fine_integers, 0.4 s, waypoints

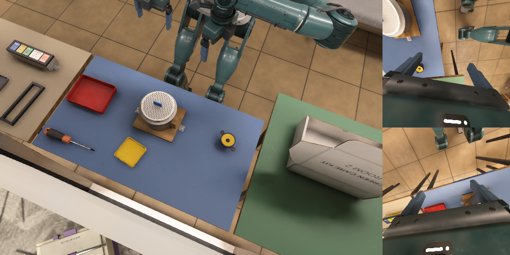R 325 -130 231, 0 0 -100, 0 100 0, 110. L 359 129 268, -1 1 -100, -97 25 1, 110. Base. Camera 904 281 903, -36 -13 -92, -46 89 5
32548,-12967,23116,10,31376,14,11000,35926,12948,26795,19240,-24818,-123,11000,0,0,0

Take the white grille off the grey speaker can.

32797,-12926,23010,10,31416,4,11000,36181,12979,26663,19220,-24784,-150,11000,9285,169,1506
